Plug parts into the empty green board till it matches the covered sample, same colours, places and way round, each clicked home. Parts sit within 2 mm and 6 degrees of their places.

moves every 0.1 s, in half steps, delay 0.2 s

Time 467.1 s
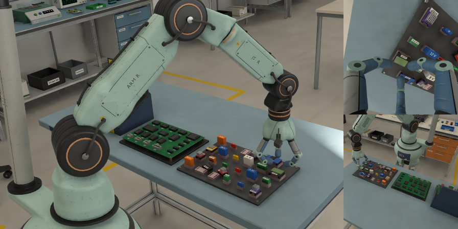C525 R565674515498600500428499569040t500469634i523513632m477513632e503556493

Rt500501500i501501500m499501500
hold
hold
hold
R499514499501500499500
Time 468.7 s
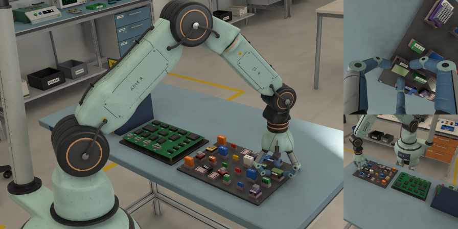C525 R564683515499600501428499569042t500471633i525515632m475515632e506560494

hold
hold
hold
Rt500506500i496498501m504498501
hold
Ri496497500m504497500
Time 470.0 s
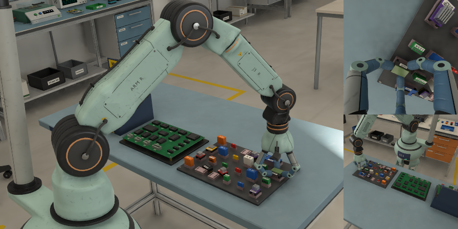C525 R564684515499600501428499569029t500476631i520510631m480510631e506560494

R499476501
R496460504
R484454518
R469458534
R450472554
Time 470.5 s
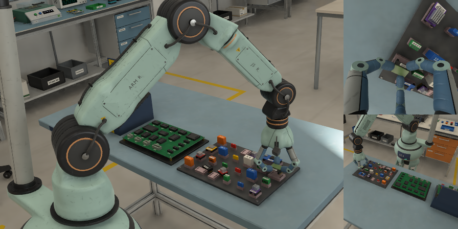C525 R563677516500600501428499569028t500477631i519510631m481510631e502555494

R435484573
R424494585
R420498589501500501500
R417500589
R417498589
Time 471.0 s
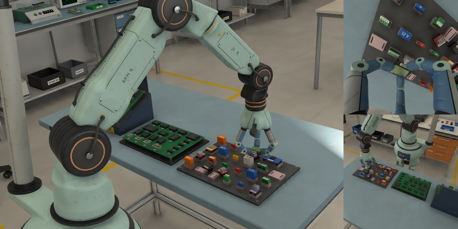C525 R547672534500600501428499569028t500477631i519510631m481510631e492550502

R418498591
R418500591
R418500591
R417498592503500503500
R422502583
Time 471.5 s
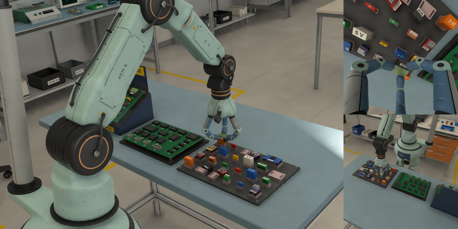C525 R524672558500600501428499569028t500477631i519510631m481510631e481549512

R432510573
R445518559
R467518538
R482514519
R495506506
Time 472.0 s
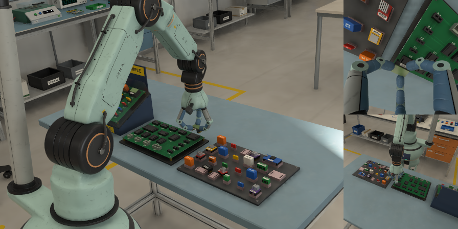C525 R507674578499600501428498569028t500477631i519510631m481510631e475553522

hold
R500500500
hold
Ri497501499
hold
hold
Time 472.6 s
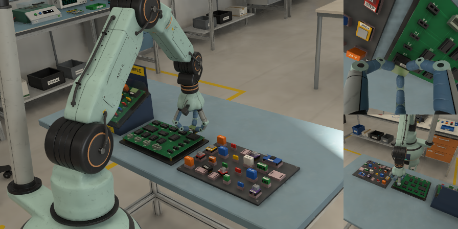C525 R505675580499600502428498569028t500477631i519510631m481510631e475554522

R500508497i497501500m503500499
R498516496497498500500
R500516497
R500512500500498500500
R500514500
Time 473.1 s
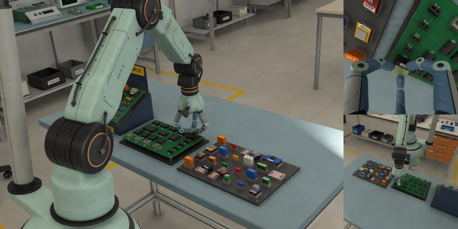C525 R505678579499600501427499568028t500477631i519511632m481510631e476555523

R500518500
R499524499
R499528499
R500526500
R500518500i497499500m503499500
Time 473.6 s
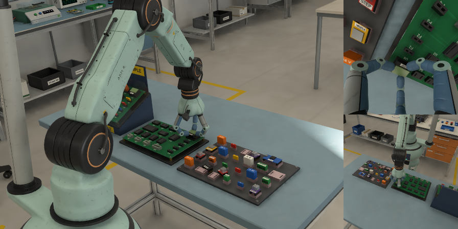C525 R505681579499600502427498568029t500477630i519511630m480511630e476557524

R500506500
R500494500
R500492500
hold
Rm503499498
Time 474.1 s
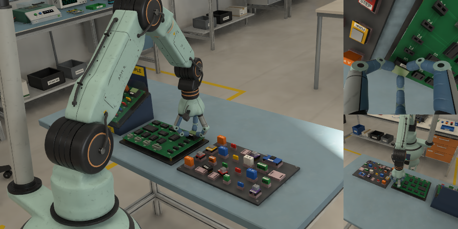C525 R505680579499600501427498568029t500477631i519511632m480510632e476556524

Ri497499498
Ri498499499m503499499
Ri499500500m501500500
Rt500499500i501501500m499501500
Rt500497500i503502500m497502500
Rt500494500i505503500m495503500
R499496499
hold
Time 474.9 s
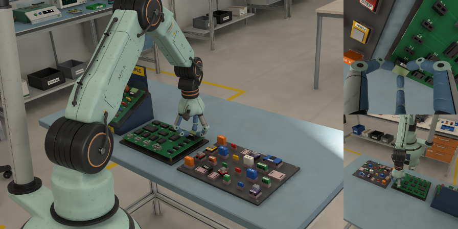C525 R505680579499600501427498568034t500474632i521511632m478512632e476556524

Ri502501500
R500500500i501501500m499501500
R500494500t500500501
R500484500
R504470496i501501501
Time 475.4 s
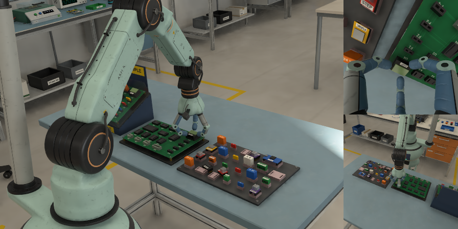C525 R505679579499600501427498568041t500471632i525514632m475514632e476556524

R510460490m500501500
R523464472
R537476458
R537490460
R527500474
